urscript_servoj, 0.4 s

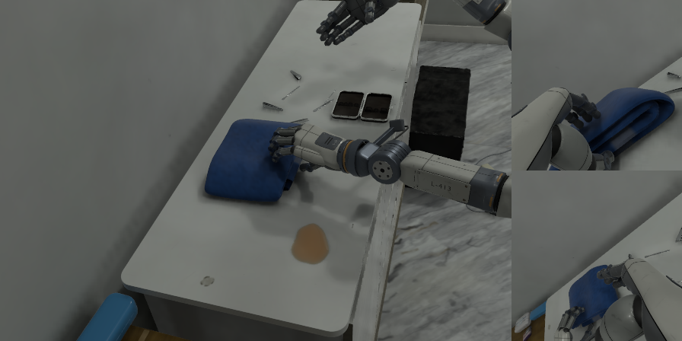R joints 17 15 14 103 59 -77 59, 514 -148 226, 20 95 -23, 87 -28 -41, 96, tips 15 -12 123, 21 106 124, 4 106 125, -13 107 122, -28 104 102. L joints 12 8 -21 78 5 -10 11, 572 60 41, 60 -23 -77, -75 16 -64, 51, tips 15 -21 125, 21 -85 126, 4 -89 126, -13 -85 122, -28 -75 110. Torso joints 586. Camera 321 824 687, 31 -70 -64, -94 -32 -11
servoj([0.3047, 0.2557, 0.2378, 1.7968, 1.0239, -1.3464, 1.0368]) # right
rq_move(0) # right
set_thumb([0.015, -0.012, 0.123]) # right
set_index([0.021, 0.106, 0.124]) # right
set_middle([0.004, 0.106, 0.125]) # right
set_ring([-0.013, 0.107, 0.122]) # right
set_little([-0.028, 0.104, 0.102]) # right
servoj([0.2113, 0.1339, -0.3587, 1.3535, 0.0899, -0.1703, 0.1901]) # left
rq_move(121) # left
set_thumb([0.015, -0.021, 0.125]) # left
set_index([0.021, -0.085, 0.126]) # left
set_middle([0.004, -0.089, 0.126]) # left
set_ring([-0.013, -0.085, 0.122]) # left
set_little([-0.028, -0.075, 0.110]) # left
set_torso([0.586])

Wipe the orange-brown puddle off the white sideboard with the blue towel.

servoj([0.3073, 0.2560, 0.2367, 1.7945, 1.0231, -1.3468, 1.0375]) # right
servoj([0.0083, 0.1854, -0.3269, 1.5596, 0.0777, -0.2024, 0.1898]) # left
rq_move(164) # left
set_thumb([0.015, -0.026, 0.124]) # left
set_index([0.021, -0.079, 0.126]) # left
set_middle([0.004, -0.084, 0.126]) # left
set_ring([-0.013, -0.086, 0.122]) # left
set_little([-0.028, -0.080, 0.109]) # left
